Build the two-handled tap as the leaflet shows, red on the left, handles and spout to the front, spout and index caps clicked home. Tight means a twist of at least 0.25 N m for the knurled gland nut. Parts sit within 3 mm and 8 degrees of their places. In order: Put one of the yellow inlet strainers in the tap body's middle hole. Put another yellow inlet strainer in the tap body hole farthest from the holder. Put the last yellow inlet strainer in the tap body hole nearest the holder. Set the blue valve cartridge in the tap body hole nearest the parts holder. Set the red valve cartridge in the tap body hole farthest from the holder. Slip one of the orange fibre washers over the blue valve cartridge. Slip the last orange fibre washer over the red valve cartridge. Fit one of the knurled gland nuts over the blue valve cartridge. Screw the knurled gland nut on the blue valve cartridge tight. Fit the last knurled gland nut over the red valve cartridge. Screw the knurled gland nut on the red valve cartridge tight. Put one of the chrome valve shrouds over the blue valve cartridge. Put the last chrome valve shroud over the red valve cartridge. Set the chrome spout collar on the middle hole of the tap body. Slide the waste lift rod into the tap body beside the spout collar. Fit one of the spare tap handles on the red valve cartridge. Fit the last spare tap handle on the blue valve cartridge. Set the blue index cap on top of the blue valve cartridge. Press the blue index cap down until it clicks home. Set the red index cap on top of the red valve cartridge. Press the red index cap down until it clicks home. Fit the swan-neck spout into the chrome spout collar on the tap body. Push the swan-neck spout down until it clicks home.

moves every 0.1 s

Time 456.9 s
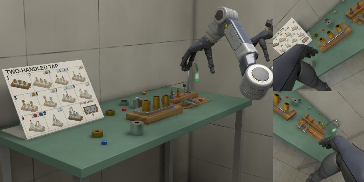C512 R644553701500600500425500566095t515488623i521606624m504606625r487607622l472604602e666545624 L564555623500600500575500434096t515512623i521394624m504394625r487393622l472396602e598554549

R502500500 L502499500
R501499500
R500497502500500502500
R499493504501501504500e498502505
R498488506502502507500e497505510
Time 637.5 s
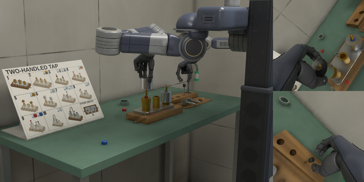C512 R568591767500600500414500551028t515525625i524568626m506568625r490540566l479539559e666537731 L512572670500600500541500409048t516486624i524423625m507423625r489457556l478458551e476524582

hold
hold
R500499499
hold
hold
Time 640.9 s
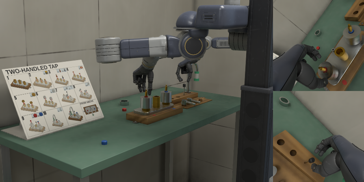C512 R568591767500600500414500551028t515525625i524568626m506568625r490540566l479539559e666536731 L511585671500600500541500409059t515490624i524416625m507416625r490459565l479461560e476532582

L495470513r500501501
L490483528t500502500
L486500537
L484513541e500506532
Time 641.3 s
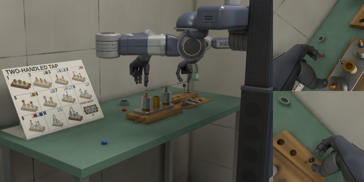C512 R568591767500600500414500551028t515525625i524568626m506568625r490540566l479539559e666536731 L506580684501600499541499409063t515492624i524415625m507414625r490460566l479461560e475528591

L484520542e501509533
L484521541e503512533
L484522541e504513531
L484522541e507513534
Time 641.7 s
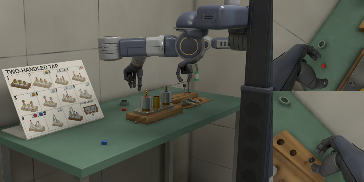C512 R568591767500600500414500551028t515525625i524568626m506568625r490540566l479539559e666536731 L499589704501600499541499409063t515492624i524415625m507414625r490460566l479461560e476532606

L484522541e509514534
L483523541e511515534
L483523541e513513534
L484523540e515513533
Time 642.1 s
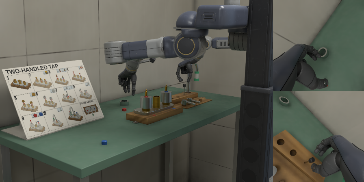C512 R568591767500600500414500551028t515525625i524568626m506568625r490540566l479539559e666536731 L491599723501600499541499409063t515492624i524415625m507414625r490460566l479461560e480538621

L484522540e519514536
L484522540501499501500e522512535
L486518534
L490514525
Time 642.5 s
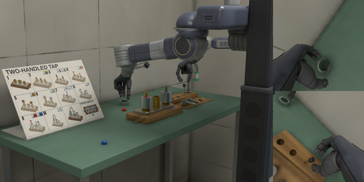C512 R568591767500600500414500551028t515525625i524568626m506568625r490540566l479539559e666536731 L485607738501600499541499409063t515492624i524414625m507414625r490460566l479461560e489543636

L494508513
L497503503
hold
hold
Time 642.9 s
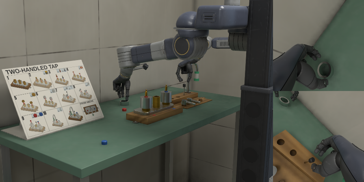C512 R568591767500600500414500551028t515525625i524568626m506568625r490540566l479539559e666536731 L484609741500600500542500409063t515492624i524414625m507414625r490460566l479461560e492544640

L501506498
L501512497t500496500i499505500m500504500
L501513497t500495500m500505500
L500511498i500505500m500505500
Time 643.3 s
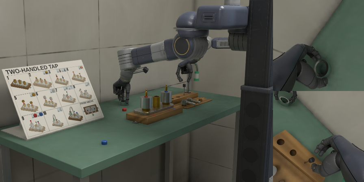C512 R568591767500600500414500551028t515525625i524568626m506568625r490540566l479539559e666536731 L484614741500600500542500409055t515489625i523419625m507418625r490460566l479461560e493547639

L501507498t500496500i500505500m500505500
L501502499501501501500t500496500i500505500m500505500
Lt500496500i500505500m500505500
L500499498500500500500t500496500i500505500m500505500
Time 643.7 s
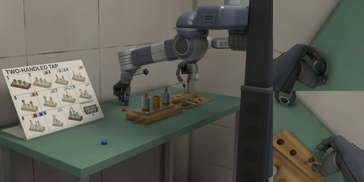C512 R568591767500600500414500551028t515525625i524568626m506568625r490540566l479539559e666536731 L484616741499600500541501409046t515485625i524424625m507424625r490460566l479461560e493548639

Lt500501500i500505500m500505500
Lt500499500i500501500m500501500
Lt500490499i500503499m500503499r500500499l500500499
Lt501480497i499506499m499505498r500500497l500500497
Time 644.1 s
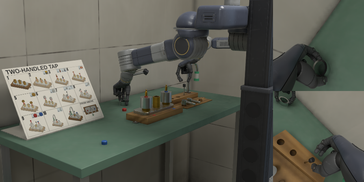C512 R568591767500600500414500551028t515525625i524568626m506568625r490540566l479539559e666536731 L484616741500600500541500409044t515484625i524425625m507425625r490460566l479461559e493548639

L501497499t502476495i499510498m499509497
L502486497r500500497l501500497
L505475492500501500500i499513498m500512497r500500497l501499497e491487494
L513473479500503500500e482484480
